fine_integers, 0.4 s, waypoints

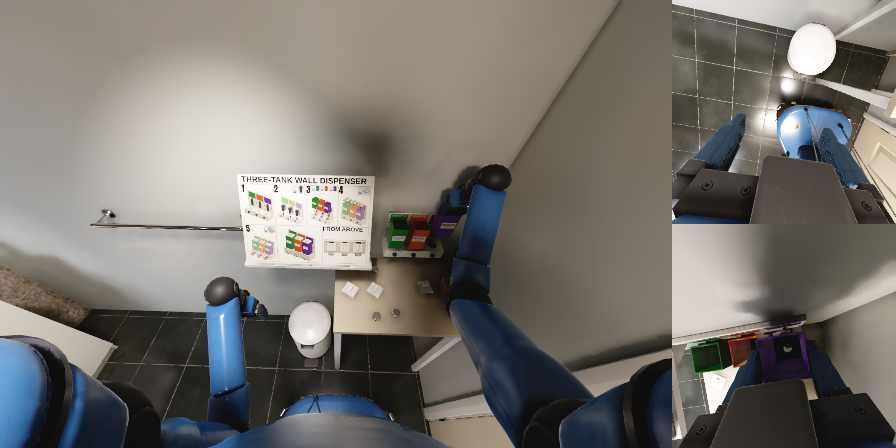R 682 -381 379, 41 0 -91, 0 -100 0, 57. L 382 300 166, 10 0 -99, 0 -100 0, 94. Base. Camera 109 2 926, 68 2 -74, 3 -100 0
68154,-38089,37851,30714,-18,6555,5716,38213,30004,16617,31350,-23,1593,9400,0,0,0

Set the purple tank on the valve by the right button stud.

69142,-38071,36133,30712,-133,6513,5065,38215,30007,16615,31350,-23,1594,9400,41,-19,3
